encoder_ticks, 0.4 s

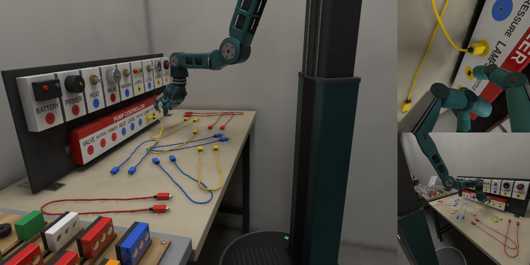R joints 37 15 76 0 -86 -5, 482 -290 98, 60 -38 -71, 60 -38 71, 33, tips 0 27 114, 21 12 153, -21 12 153. Torso joints 829. Base. Camera 300 960 372, 2 -95 -30, -100 0 -5
2468,2218,2908,2053,1073,1995,33,0,27,114,21,12,153,-21,12,153,829,0,0,2048

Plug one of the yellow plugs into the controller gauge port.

2449,2272,2887,2024,1036,2354,33,0,27,113,21,12,152,-21,12,153,829,0,0,2048
